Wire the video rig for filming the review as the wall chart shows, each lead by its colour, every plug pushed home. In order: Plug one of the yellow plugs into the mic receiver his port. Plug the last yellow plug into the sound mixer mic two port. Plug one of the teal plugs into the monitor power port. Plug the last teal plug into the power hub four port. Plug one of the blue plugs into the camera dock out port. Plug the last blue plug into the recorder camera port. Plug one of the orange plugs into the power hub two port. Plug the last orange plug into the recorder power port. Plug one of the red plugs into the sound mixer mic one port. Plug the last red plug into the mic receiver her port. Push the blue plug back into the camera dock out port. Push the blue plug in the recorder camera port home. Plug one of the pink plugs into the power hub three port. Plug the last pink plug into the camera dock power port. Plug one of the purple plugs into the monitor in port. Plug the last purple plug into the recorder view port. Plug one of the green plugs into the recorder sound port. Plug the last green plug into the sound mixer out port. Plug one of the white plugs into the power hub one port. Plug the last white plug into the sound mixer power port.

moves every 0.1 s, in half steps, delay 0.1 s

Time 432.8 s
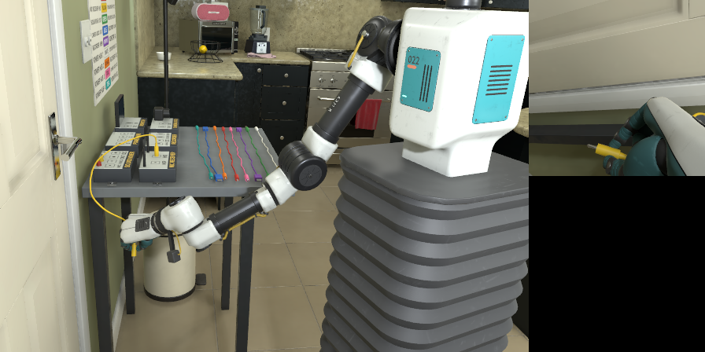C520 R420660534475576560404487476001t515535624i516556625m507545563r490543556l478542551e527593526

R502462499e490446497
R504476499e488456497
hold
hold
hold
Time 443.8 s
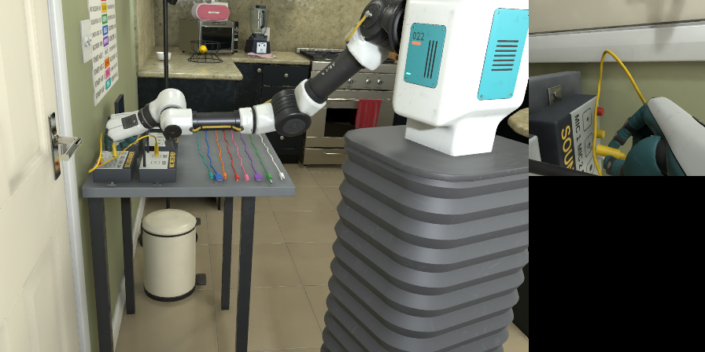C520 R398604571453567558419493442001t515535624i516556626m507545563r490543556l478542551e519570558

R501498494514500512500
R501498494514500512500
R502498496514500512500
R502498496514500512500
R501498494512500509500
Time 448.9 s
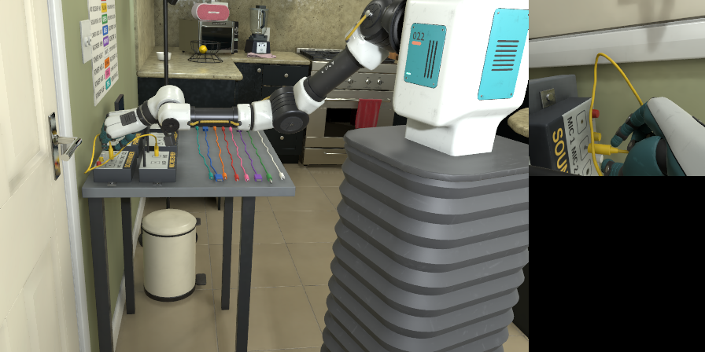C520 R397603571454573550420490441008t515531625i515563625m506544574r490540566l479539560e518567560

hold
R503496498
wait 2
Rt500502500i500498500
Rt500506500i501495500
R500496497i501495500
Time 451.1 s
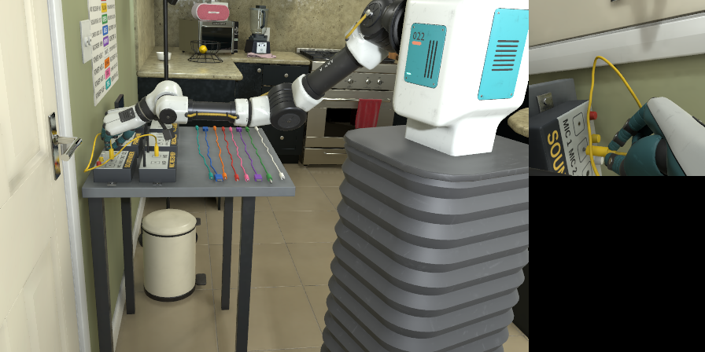C520 R397603571456576548420490441000t514539624i516555626m506544565r490541558l479540552e517566561

Rt503517494i503482493m500501498r500501499l500501499
R507510500t503519493i503480492
R506508501t504521492i504478491r499501499
Rt504523491i504475489r499501499
Rt503523490
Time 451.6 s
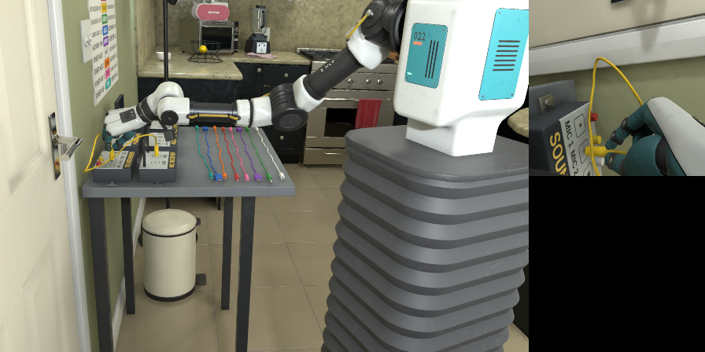C520 R398603571455576547420490441000t514539624i519555626m506545563r490542556l478542551e517566561

Rr500501499
hold
R504508499
R506510501
R504514502
R505516504
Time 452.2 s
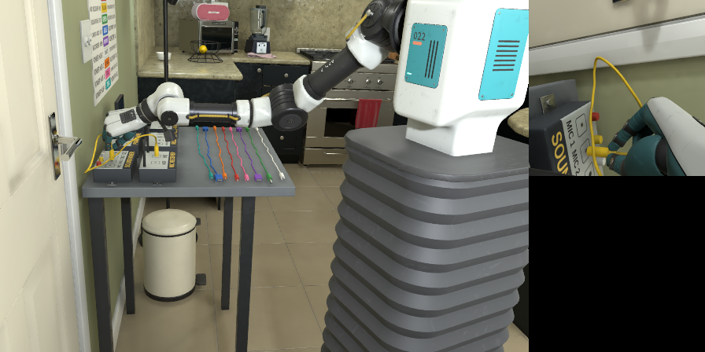C520 R398603571455576547420490441000t512539624i516555626m506545563r490543556l478542551e517567561

R505518504
hold
hold
R506520501
R507524500
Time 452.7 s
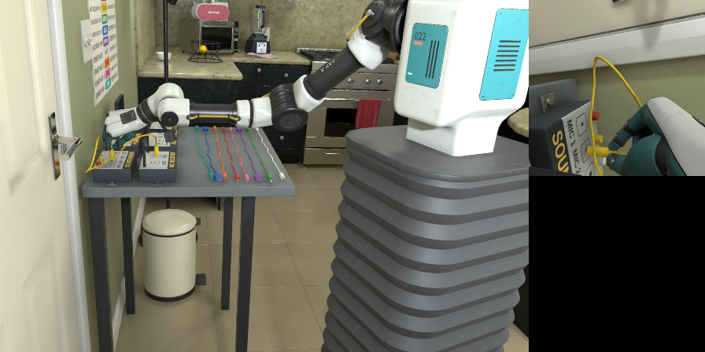C520 R398604571455575547420489441000t512540624i516555626m506545563r490543556l478542551e517567561

R509528498
R508524501
hold
hold
R506516501
R506510501
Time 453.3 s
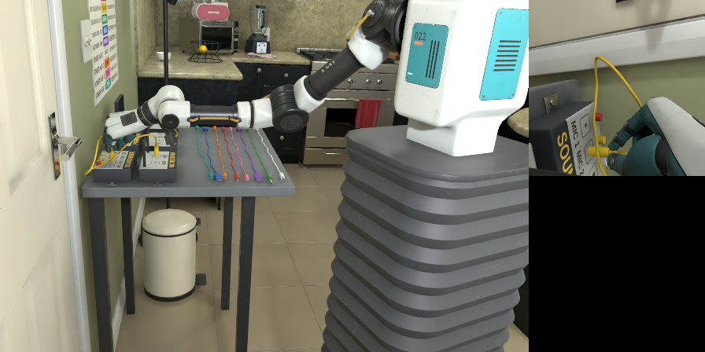C520 R398605571454575547420489441000t511540624i516555626m506545563r490543556l478542551e518567560

R504504499
R503500498
R503500498
hold
R504500499
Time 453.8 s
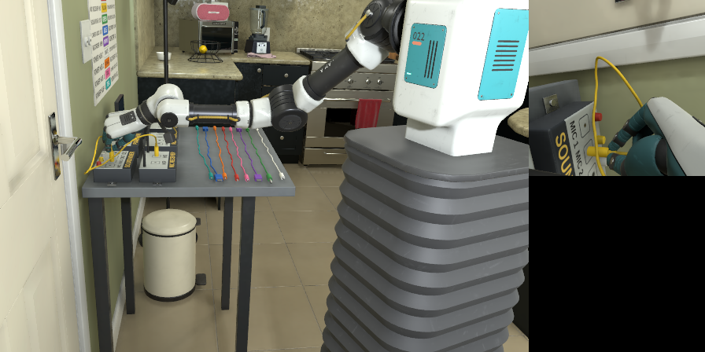C520 R398605571456576547420490441000t512540624i516555626m506545563r490543556l478542551e517567560

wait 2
Rt505520492i504478490m500500501r500500501
Rt504508496i502490495m500499505r500500503l501498502
Rt503494500i500504499m500499510r500498508l500499505
Rt503490500i499509499m500500506r500498505l500499505
Rt502489501i498510500m500500504r500499503l500499503
Ri499509500m500500504r500500502l500500502
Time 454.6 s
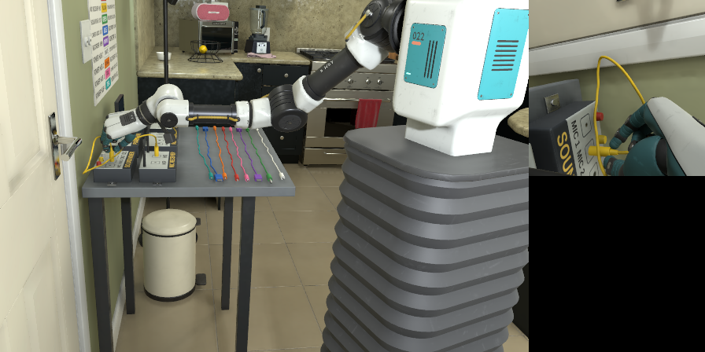C520 R398605571456576547420491441005t515533624i516561625m506544571r490541562l478540556e517567560

Rt500498500i499503500m500500505r500500502
Ri500499500m500500505r500500502l500500502
Rr500500502
Rm499501501
R505486494l501500501
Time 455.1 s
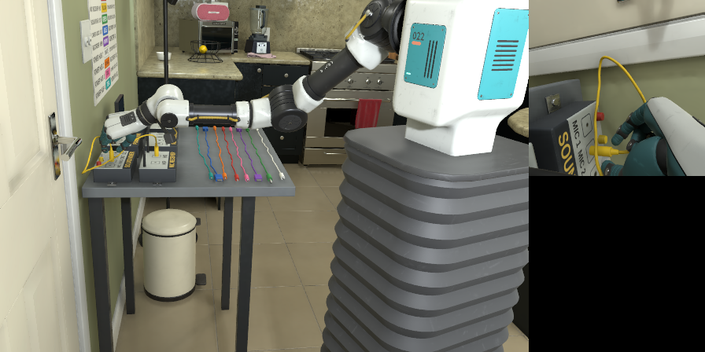C520 R398605571456576547420491441010t515529624i515565625m506543577r490541565l478540558e517567560

R513470488
R516452485m500500499
R515434486
R508424491m500500499
R505416496m500500499
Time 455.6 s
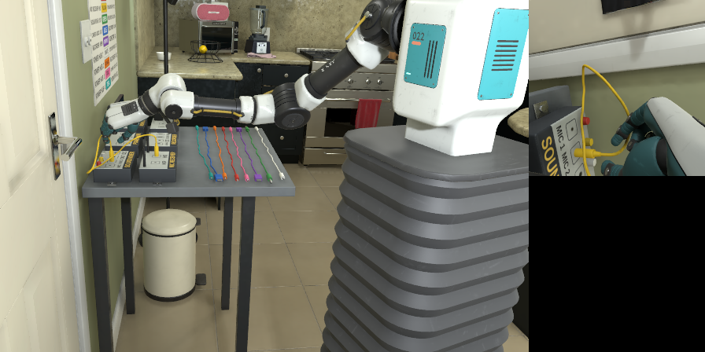C520 R400595568456576548420490441010t515529624i515564625m506544576r490541566l479540559e519566564

R503426498
R503438498
R503458498
R502476499
hold
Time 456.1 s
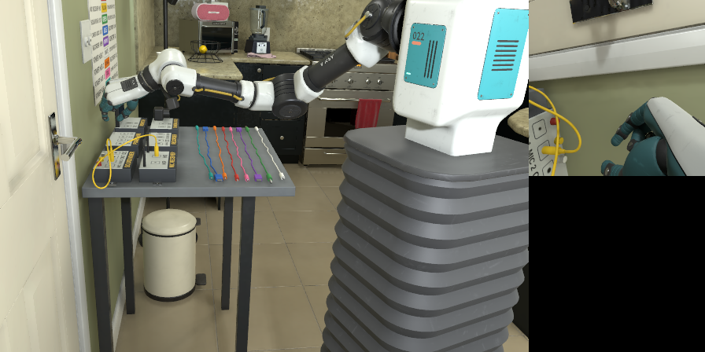C520 R400581568456576548420490441010t515529624i515564625m506544575r490541566l479540559e518561569

hold
hold
hold
hold
B499499500
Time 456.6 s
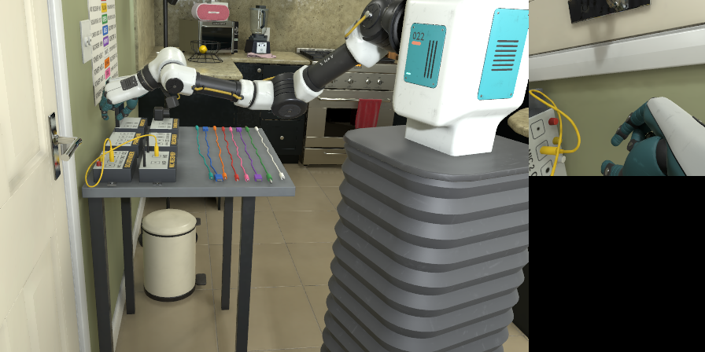C520 R400581568456576547420490441010t515529624i515564625m506544575r490541566l479540559e518560569

B497496500
B494492500
B492488500
B489485500
B487482500
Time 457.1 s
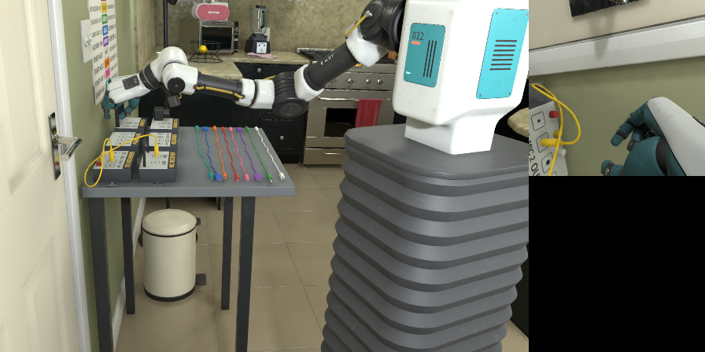C520 R401581572456576548420491441010t515529624i515564625m506544575r490541566l479540559e518560573

B484478500
B482475500
B480473500
B479471500
B478469500
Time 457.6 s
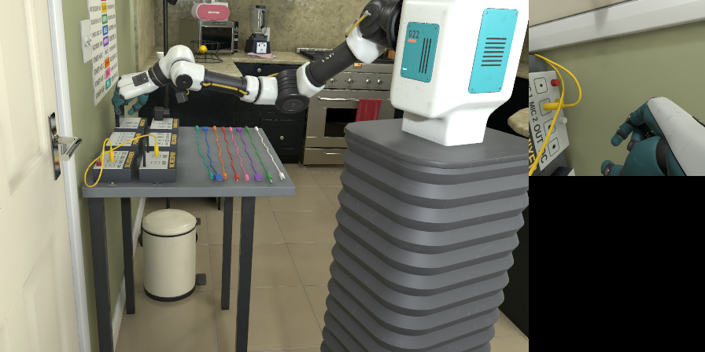C520 R403581588456576548420491441010t515529624i515564625m506544575r490541566l479540559e521560587

B476466500
B474464500
B474464500
B474464500
B473463500
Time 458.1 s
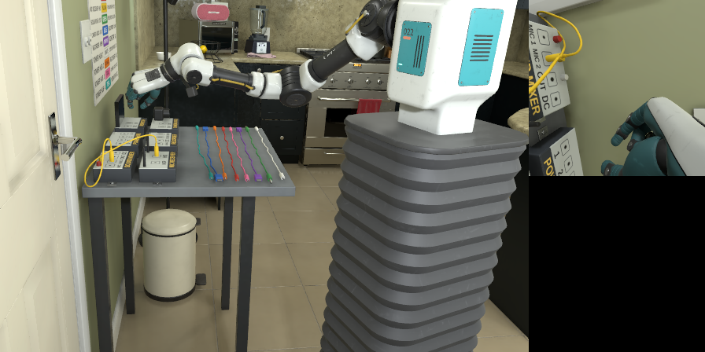C520 R407581610456576547420490441010t515529624i515564625m506544575r490541566l479540559e524560608

B473463501
B473464501
B474464500
B475465500
B477467500
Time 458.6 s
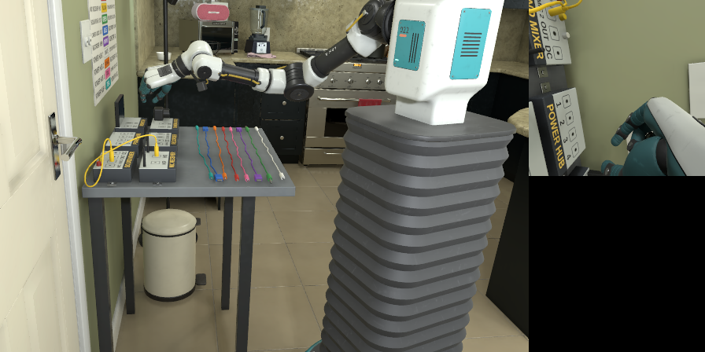C520 R411581632456576547420490441010t515529624i515564625m506544575r490541566l479540559e528560632

B477469500
B479471500
B481473500
B483476500
B484479500
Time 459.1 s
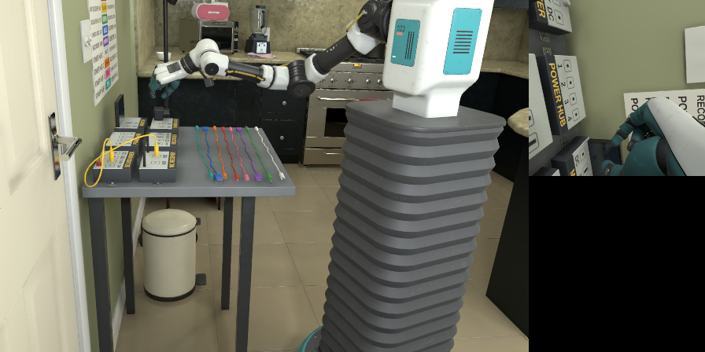C520 R414581651456576547420490441010t515529624i515564625m506544575r490541566l479540559e531560651

B487482500
B489485500
B492489500
B494492500
hold
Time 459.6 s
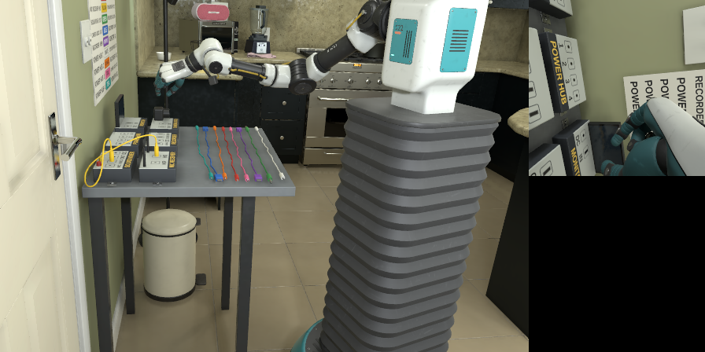C520 R415581661456576547420490441010t515529624i515564625m506544575r490541566l479540559e533560662

hold
hold
hold
hold
hold
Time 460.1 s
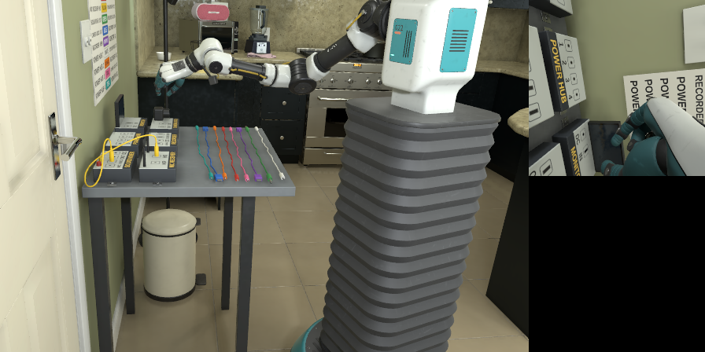C520 R415581661456576547420491441010t515529624i515564625m506544575r490541566l479540559e533560663

hold
hold
hold
R512500516503506500500
R521506537506512501500
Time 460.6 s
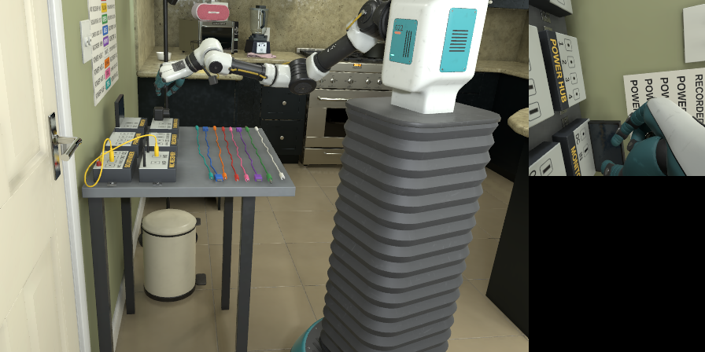C520 R416581662457576548419491442010t515529624i515564625m506544575r490541566l479540559e533560664

R530512560510518500500
R534514572512520499500
R540516583513524500500
R543518590513528500500
R544518592516528501500
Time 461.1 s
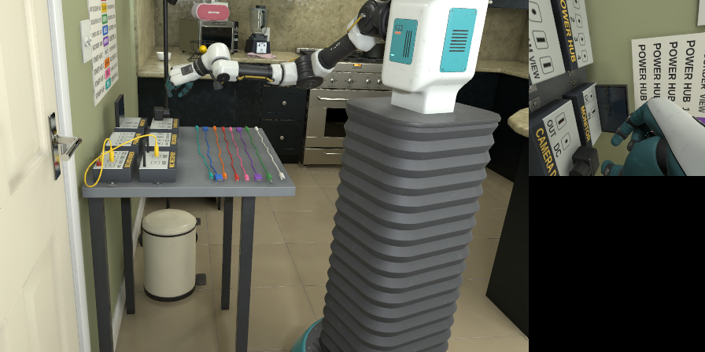C520 R423585679465572561411495455010t515529624i515564625m506544575r490541566l479540559e539557672

R544520592514528499500
R544530587514526499500
R539542581513524500500
R532560566512520499500
R523574548509516498500
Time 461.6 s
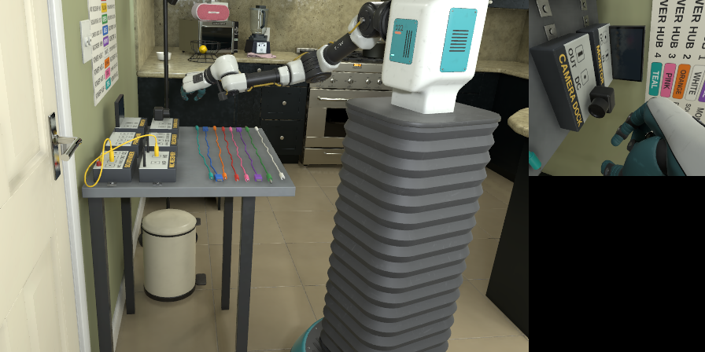C520 R434595703482564575403499477010t515529624i515564625m506544575r490541566l479540559e546555679

R514578525506508501500
R507574510503504500500
R504562499
R502548496
R502524496
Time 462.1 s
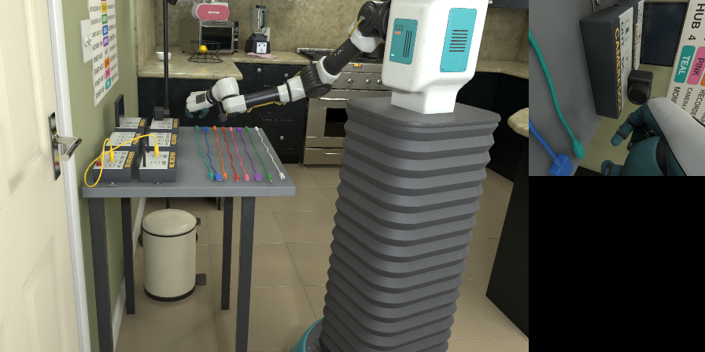C520 R436612707485562577402500481010t515529624i515564625m506544575r490541566l479540559e545564670

hold
R502496499
hold
hold
R502506503
R502518506501502502500
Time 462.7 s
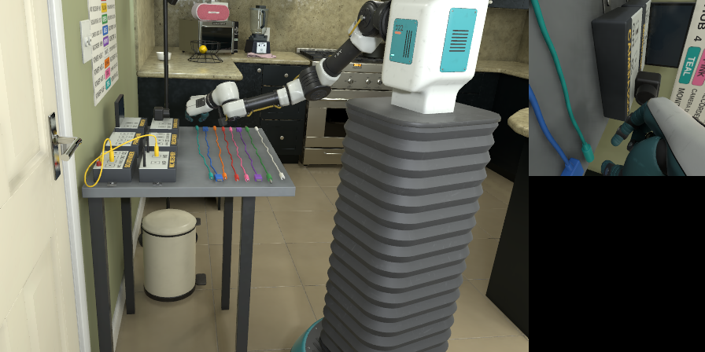C520 R436614707485562577402500481010t515529624i515564625m506544575r490541566l479540559e545566668

R504522505
R502518499
R502512499
R502510499
R499506498
